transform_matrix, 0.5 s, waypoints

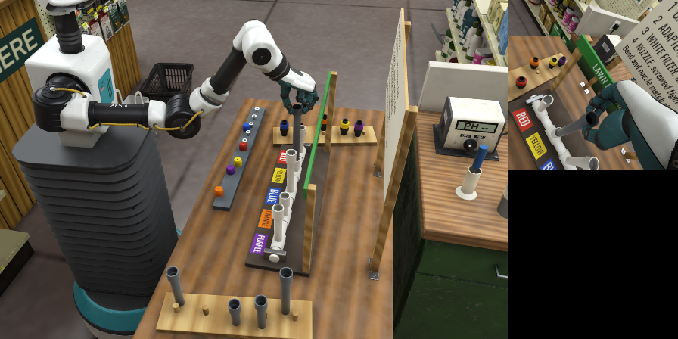R 668 -83 262, 0 0 -100, 91 42 0, 20, tips 15 30 124, 24 65 125, 6 64 125, -10 43 56, -22 42 51. Base. Camera 710 -1073 906, -12 75 -65, 99 14 -3
matrix: -0.417 0.909 0.002 0.668 0.909 0.417 -0.001 -0.083 -0.002 0.001 -1.000 0.262; gripper: 0.020; thumb: 0.015 0.030 0.124; index: 0.024 0.065 0.125; middle: 0.006 0.064 0.125; ring: -0.010 0.043 0.056; little: -0.022 0.042 0.051
base: 0.000 0.000 0.000

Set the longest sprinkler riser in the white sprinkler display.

matrix: -0.417 0.909 0.004 0.668 0.908 0.417 0.035 -0.085 0.030 0.018 -0.999 0.256; gripper: 0.005; thumb: 0.016 0.042 0.120; index: 0.023 0.058 0.123; middle: 0.006 0.058 0.122
